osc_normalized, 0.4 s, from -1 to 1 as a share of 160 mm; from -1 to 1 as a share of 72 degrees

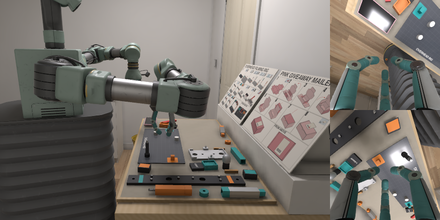R 406 -67 140, 0 -2 -100, -22 98 -2, 30, tips 0 -23 147, 20 11 147, -20 12 146. L 354 359 202, 0 0 -100, 72 -69 0, 32, tips 0 24 147, 21 -12 146, -21 -12 147. Base. Camera 140 -899 455, 29 92 -25, 95 -30 1

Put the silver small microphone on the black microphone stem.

[0.522, -0.330, 0.006, 0.001, 0.003, 0.250, 0.58, 0.000, 0.000, 0.000, 0.000, 0.000, 0.000, 0.000, 0.000, 0.000, 0.000, 0.000, 0.000, 0.000, 0.000, 0.000, 0.54, 0.000, 0.000, 0.000, 0.000, 0.000, 0.000, 0.000, 0.000, 0.000, 0.000, 0.000, 0.000]
